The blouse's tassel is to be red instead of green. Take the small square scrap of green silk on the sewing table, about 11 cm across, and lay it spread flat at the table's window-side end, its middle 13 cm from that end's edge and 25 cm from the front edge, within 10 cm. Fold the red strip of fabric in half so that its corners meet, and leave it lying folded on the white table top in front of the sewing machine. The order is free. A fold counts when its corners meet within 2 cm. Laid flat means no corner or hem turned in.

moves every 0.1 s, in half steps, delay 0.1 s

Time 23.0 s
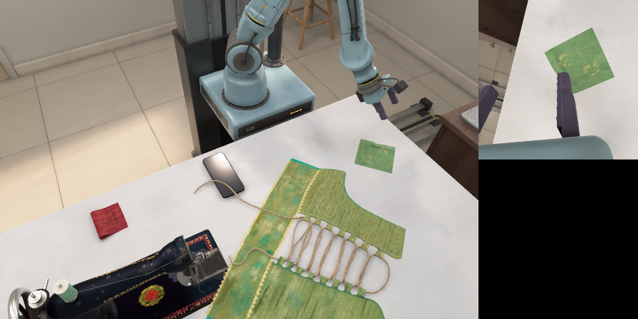C551 R601684437550578463440500420072e547575487

done
